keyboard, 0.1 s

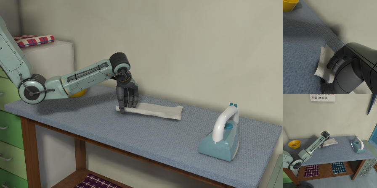R -62 533 1330, 0 100 0, 26 0 96, 46, tips 19 24 148, 27 89 150, 5 89 150, -16 89 146. Camera 560, 1 33 94, 100 -2 0

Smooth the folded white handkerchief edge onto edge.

> x3 thumb 0 2 0 index 0 -3 0 middle 0 -3 0 ring 0 -2 0
